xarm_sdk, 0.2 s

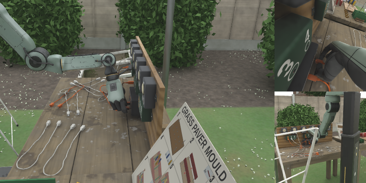R 600 -430 27, 38 -1 -93, -60 -76 -23, 2, tips 23 41 129, 27 68 132, 8 54 74, -14 53 66. Base. Camera -85 -1376 613, 58 72 -38, 79 -62 3
arm.set_servo_cartesian([599.9, -429.8, 27.2, -165.8, -17.1, -42.7])
arm.set_gripper_position(12)
arm.move_thumb(23.2, 40.6, 128.5)
arm.move_index(26.6, 68.5, 131.9)
arm.move_middle(8.4, 54.1, 74.3)
arm.move_ring(-13.5, 52.6, 66.4)
base.move(0.0, 0.0, 0.0)

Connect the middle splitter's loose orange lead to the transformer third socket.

arm.set_servo_cartesian([603.7, -432.4, 28.0, -165.8, -17.2, -42.7])
arm.set_gripper_position(4)
arm.move_thumb(26.3, 54.0, 122.3)
arm.move_index(27.3, 55.5, 124.0)
arm.move_middle(8.4, 54.1, 74.4)
arm.move_ring(-13.5, 52.6, 66.5)
